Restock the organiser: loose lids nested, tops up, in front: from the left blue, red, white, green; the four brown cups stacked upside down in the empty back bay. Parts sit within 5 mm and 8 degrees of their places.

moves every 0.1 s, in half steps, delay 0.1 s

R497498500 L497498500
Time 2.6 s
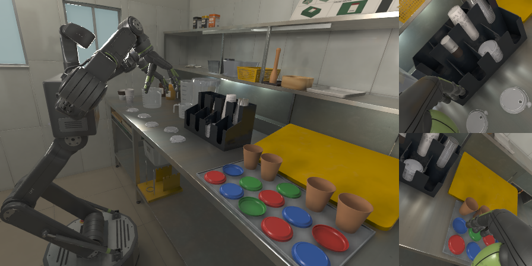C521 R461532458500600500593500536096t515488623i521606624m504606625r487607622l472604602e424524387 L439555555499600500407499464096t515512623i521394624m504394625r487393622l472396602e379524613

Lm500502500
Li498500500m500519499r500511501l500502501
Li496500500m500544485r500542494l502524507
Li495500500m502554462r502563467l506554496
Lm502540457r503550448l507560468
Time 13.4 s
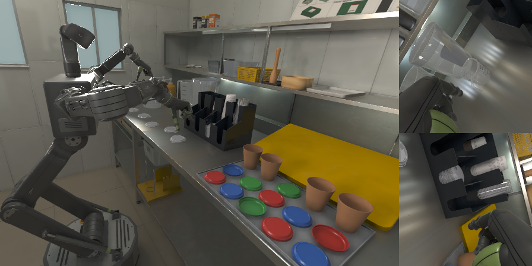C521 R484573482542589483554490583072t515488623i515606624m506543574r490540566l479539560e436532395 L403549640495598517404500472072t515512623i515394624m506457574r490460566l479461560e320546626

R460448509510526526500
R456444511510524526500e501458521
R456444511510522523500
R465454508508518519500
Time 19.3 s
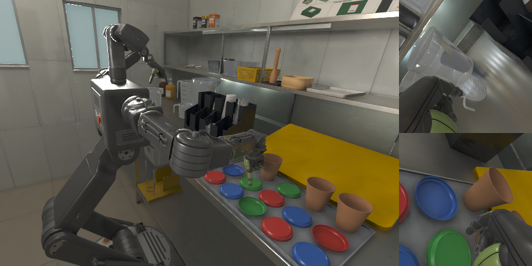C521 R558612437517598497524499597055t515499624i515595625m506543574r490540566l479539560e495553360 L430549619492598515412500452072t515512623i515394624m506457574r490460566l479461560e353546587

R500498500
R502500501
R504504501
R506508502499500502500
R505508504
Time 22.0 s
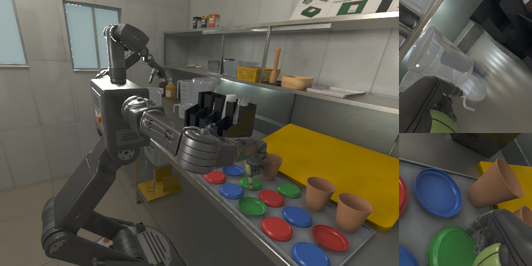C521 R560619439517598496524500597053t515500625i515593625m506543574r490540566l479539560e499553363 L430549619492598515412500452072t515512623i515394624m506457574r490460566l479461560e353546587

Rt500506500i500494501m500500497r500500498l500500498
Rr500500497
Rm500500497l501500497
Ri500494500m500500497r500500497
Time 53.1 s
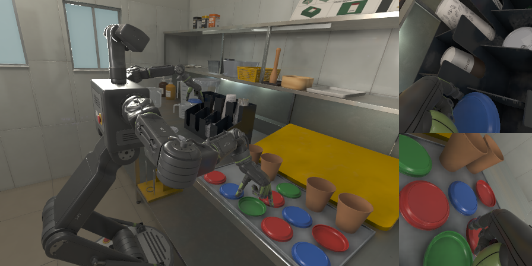C521 R553614402494598483592499460072t516488623i515606624m506543574r490540566l479540559e488557357 L494575603503598517401501514064t515507624i515401625m506455566r490459559l478460553e394538596

hold
L500502500
L503508502
L507520503
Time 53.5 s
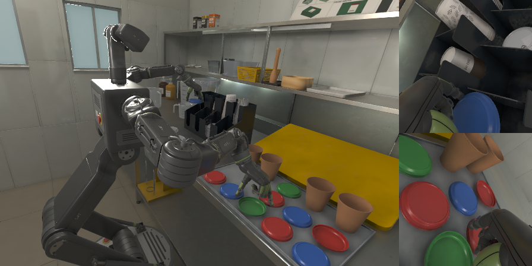C521 R553614402494598483592499460072t516488623i515606624m506543574r490540566l479540559e488557357 L495575603503598517401501514064t515507624i515401625m506455566r490459559l478460553e395539596

L509530505
L506542502
L502550501
L497558500
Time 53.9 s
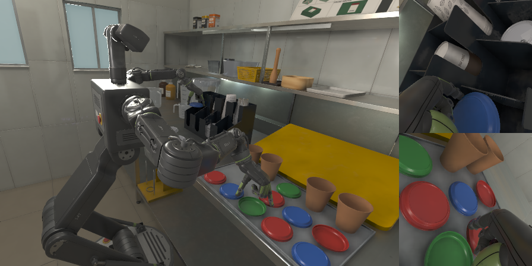C521 R553614402494598483592499460072t516488623i515606624m506543574r490540566l479540559e488557357 L497584604503598517401500514064t515507624i515401625m506455566r490459559l478460553e396542596

L497564500
L497576500e496524502
L497588500e499526502
L497590500e504526501
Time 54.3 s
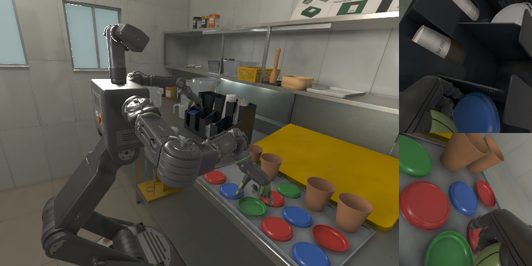C521 R553614402494598483592499460072t516488623i515606624m506543574r490540566l479540559e488557357 L497601604503598517401500514064t515507624i515401625m506455566r490459559l478460553e396548597

L500586500
L500570500502500504500
L500552500502500507500
L498536499501500506500
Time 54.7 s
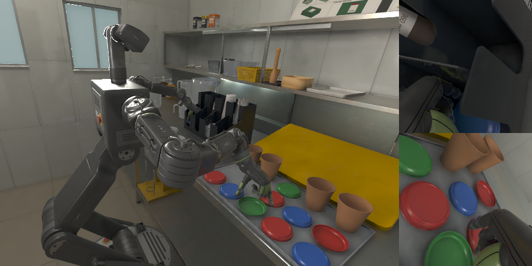C521 R553614402494598483592499460072t516488623i515606624m506543574r490540566l479540559e488558357 L497617604500598518401498514064t515507624i515401625m506455566r490459559l478460553e399553596

L498528499500500503500
L498516499
L498508499
L497502500500500500500
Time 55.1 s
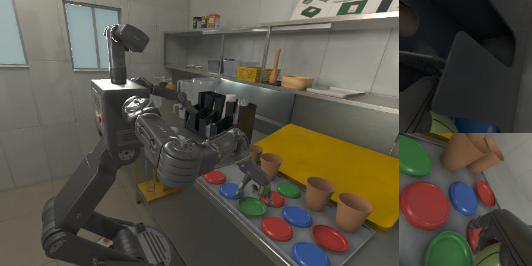C521 R553614402494598483592499460072t516488623i515606624m506543574r490540566l479540559e488558357 L497621604499598518401496514064t515507624i515401625m506455566r490459559l478460553e400554596

hold
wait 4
L499496502
hold
hold
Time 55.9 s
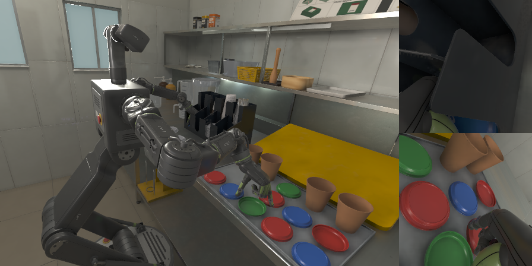C521 R553614402494598483592499460072t516488623i515606624m506543574r490540566l479540559e488558357 L497621604499598518401496514064t515507624i515401625m506455566r490459559l478460553e400554596

hold
R494506498
R491514495
R491522493
R494526495501500498500
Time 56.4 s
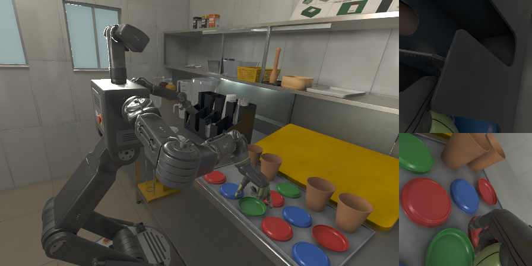C521 R552616401494598483592499460072t516488623i515606624m506543574r490540566l479540559e488558356 L497621604499598518401496514064t515507624i515401625m506455566r490459559l478460553e400554596

R497522498
R497512500 L497498500
R497504500
hold
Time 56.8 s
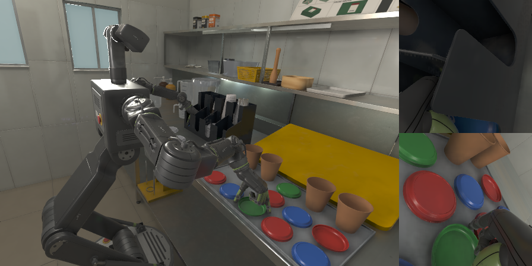C521 R551621401494599484592499460072t516488623i515606624m506543574r490540566l479540559e487558356 L497621604499598518401496514064t515507624i515401625m506455566r490459559l478460553e400554596

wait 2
Rt500509501i500495501
hold
Rt500508501i500495501
Rt499503501i499494502
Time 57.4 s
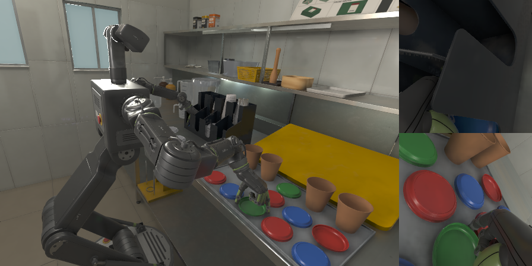C521 R551621401494599484592499460064t516494624i515603624m506543574r490540566l479540559e487558356 L497621604499598518401496514064t515507624i515401625m506455566r490459559l478460553e400554596

Rt500506502i500490503m500500498r500500498l500500498
Rm500500497r500500497
Rm500500497l500500497
Rm500500497r500500497
